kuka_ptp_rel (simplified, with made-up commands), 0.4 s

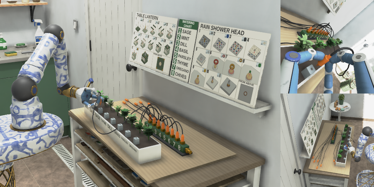R joints -38 47 5 123 104 -91 66, 442 23 1006, 46 -89 -9, -85 -46 26, 7, tips 0 -15 134, 7 8 131, -5 7 131. Torso joints 576. Base. Camera -330 -1586 1623, 51 81 -31, 85 -53 0

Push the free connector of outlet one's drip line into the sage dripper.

PTP_REL {A1 -0.15, A2 0.73, A3 0.03, A4 -0.64, A5 0.12, A6 -0.07, A7 0.10}
GRIP(0.0)
